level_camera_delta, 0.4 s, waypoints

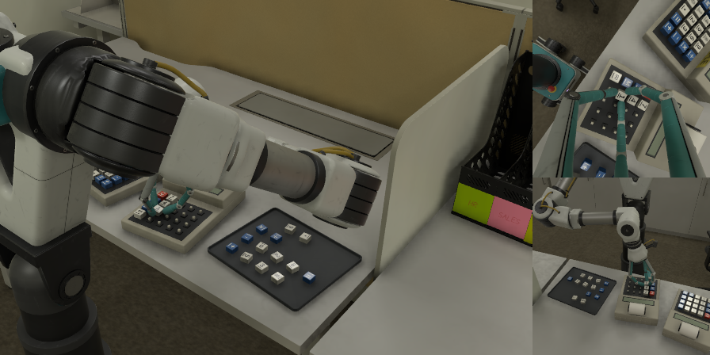R -224 772 1058, -26 95 17, 52 -1 85, 19, tips 0 -15 199, 14 8 200, -15 9 199. Camera 821, 1 55 84, 100 -1 0

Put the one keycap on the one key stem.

R500500501500500500503t500498500i502501500m499500500
